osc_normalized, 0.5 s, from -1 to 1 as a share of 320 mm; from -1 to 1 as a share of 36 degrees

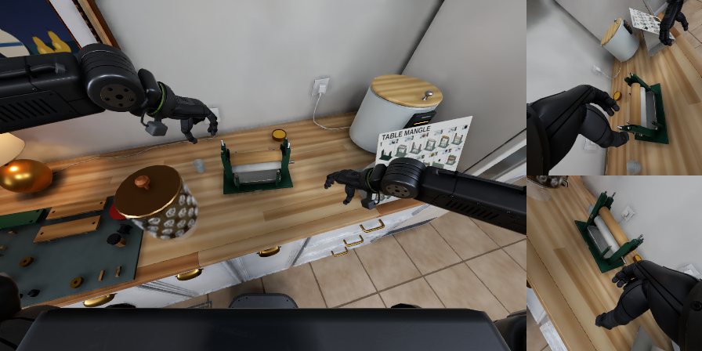R 429 -235 179, -1 1 -100, 82 58 0, 60, tips 12 3 105, 17 76 105, 3 76 106, -11 76 102, -22 75 92. L 484 153 370, 14 5 -99, -67 74 -6, 37, tips 12 -15 104, 20 -64 105, 5 -64 105, -8 -34 55, -18 -33 50. Base. Head 0 52. Camera 129 -1 658, 61 0 -79, 0 -100 0

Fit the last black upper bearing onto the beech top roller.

[0.000, 0.002, 0.000, 0.000, 0.000, 0.000, -0.49, 0.000, 0.000, 0.000, 0.000, 0.000, 0.000, 0.000, 0.000, 0.000, 0.000, 0.000, 0.000, 0.000, 0.000, 0.000, -0.130, 0.196, 0.001, -0.091, 0.148, 0.254, 0.09, 0.000, 0.000, 0.000, 0.000, 0.000, 0.000, 0.000, 0.000, 0.000, 0.000, 0.000, 0.000, 0.000, 0.000, 0.000, 0.000, 0.000, 0.000, 0.000, 0.000]
